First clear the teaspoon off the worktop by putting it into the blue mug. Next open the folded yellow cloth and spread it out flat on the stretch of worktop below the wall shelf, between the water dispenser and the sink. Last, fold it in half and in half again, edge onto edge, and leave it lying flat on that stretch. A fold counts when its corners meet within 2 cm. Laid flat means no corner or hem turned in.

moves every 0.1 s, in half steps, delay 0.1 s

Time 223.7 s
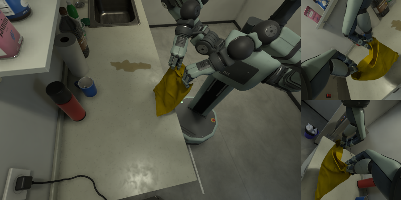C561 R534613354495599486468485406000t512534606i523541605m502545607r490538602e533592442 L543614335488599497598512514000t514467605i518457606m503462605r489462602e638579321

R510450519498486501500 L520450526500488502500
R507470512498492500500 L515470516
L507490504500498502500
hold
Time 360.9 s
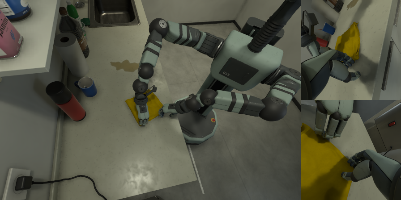C561 R501685327486599508528511405030t512518605i517561605m503560605r489561602e520608406 L536685332501599489594496467029t513481604i518441605m503440605r490439602e622616308

hold
R499498498 Li500497500
R497498497
R495500495 L504504499i500496500
R495500495 L504504499
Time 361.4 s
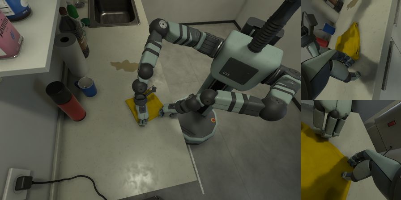C561 R501684326486599508528511405030t512518605i517561605m503560605r489561602e520608406 L536685332501599489594496467029t513482604i517441605m503440605r490439602e622616308

R493498494
R493498496
R495500497
R497498497
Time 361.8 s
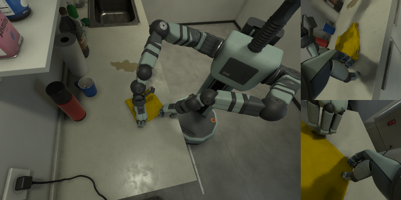C561 R499685325486599508528511405030t512518605i517561605m503560605r489561602e520609404 L536685332501599489594496467029t513482604i517440605m503440605r490439602e622616308

hold
Ri501500501 Li501497501
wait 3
Ri500500499
R502500500
R502500499
Li500496501
